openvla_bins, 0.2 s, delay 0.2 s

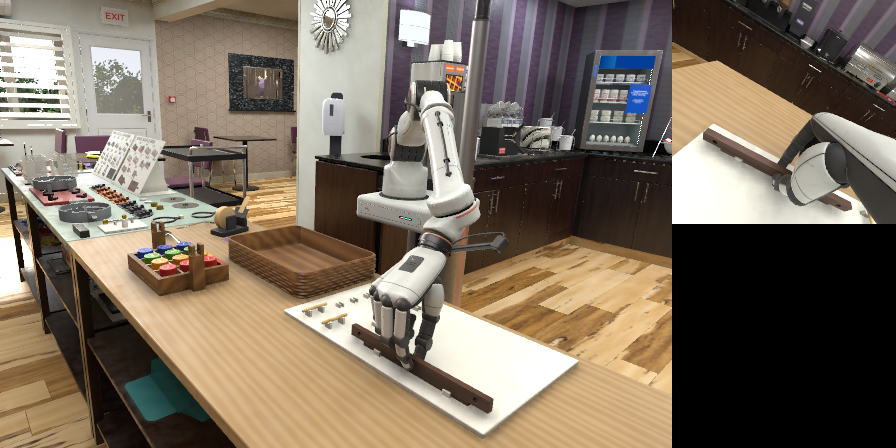R 136 237 810, 1 99 13, -78 9 -61, 0, tips 21 52 176, 23 80 178, 9 61 102, -14 57 91, -30 55 81. Base. Camera 1248, 3 -97 -25

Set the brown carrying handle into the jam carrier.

129 113 124 128 128 128 0 128 128 128 128 128 128 128 128 127 128 129 126 127 129 127 128 128 128
